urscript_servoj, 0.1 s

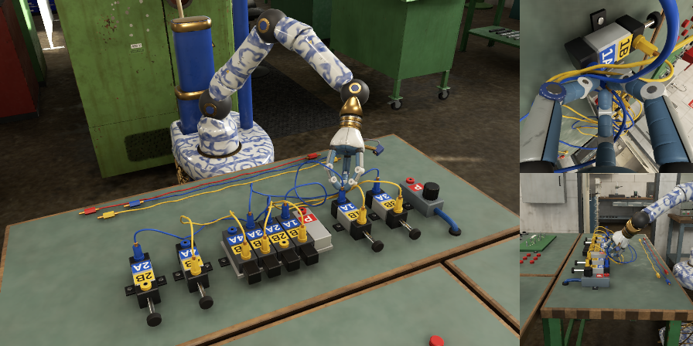R joints -52 33 -28 91 -37 48 94, 615 156 87, 54 -44 -71, 53 -48 70, 10, tips 0 -18 147, 12 2 145, -8 3 144. Torso joints 431. Base. Camera 1383 -368 701, -79 31 -53, 39 92 -3
servoj([-0.9115, 0.5709, -0.4845, 1.5914, -0.6407, 0.8361, 1.6394])
rq_move(237)
set_thumb([0.000, -0.018, 0.147])
set_index([0.012, 0.002, 0.145])
set_middle([-0.008, 0.003, 0.144])
set_torso([0.431])
set_base([0.000, 0.000, 0.0000])

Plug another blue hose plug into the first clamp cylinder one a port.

servoj([-0.9116, 0.5709, -0.4841, 1.5891, -0.6398, 0.8390, 1.6380])
rq_move(207)
set_thumb([0.000, -0.019, 0.146])
set_index([0.019, 0.012, 0.147])
set_middle([-0.020, 0.013, 0.147])
set_base([0.000, 0.000, -0.0003])
